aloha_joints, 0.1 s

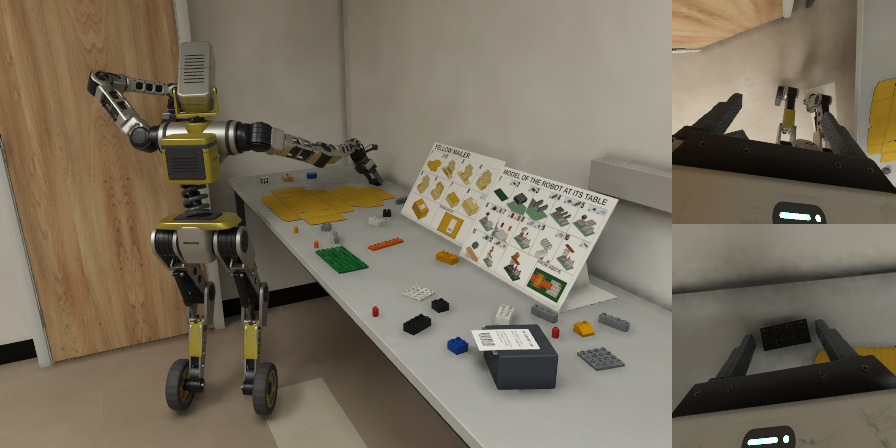R joints 58 40 -32 35 26 -61 40, 603 -597 24, 35 -45 -82, -78 -62 0, 84. L joints -21 136 39 120 131 -78 49, 341 216 267, 0 0 -100, 0 -100 0, 110. Torso joints 369. Base. Camera -1896 -784 644, 94 14 -32, 14 -99 -4
[-0.368, 2.366, 0.687, 2.090, 2.293, -1.356, 0.860, 1.00, 1.015, 0.699, -0.550, 0.616, 0.448, -1.069, 0.700, 0.76, 0.369, 0.000, 0.000, 0.000]

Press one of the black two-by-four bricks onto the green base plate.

[-0.368, 2.366, 0.687, 2.090, 2.293, -1.356, 0.860, 1.00, 1.013, 0.697, -0.550, 0.612, 0.447, -1.062, 0.700, 0.76, 0.369, 0.000, 0.000, 0.000]
